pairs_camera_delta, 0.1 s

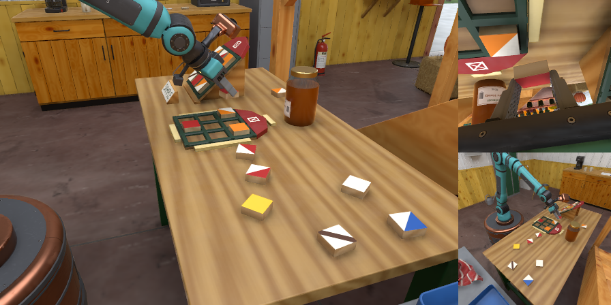R -4 -188 1001, 56 49 66, -51 -42 75, 43. Camera 404, 0 -87 -49

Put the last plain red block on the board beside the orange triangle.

position x=-46 y=+24 z=-34 rotation rx=+0.0 ry=+8.2 rz=+4.7 grip=-10
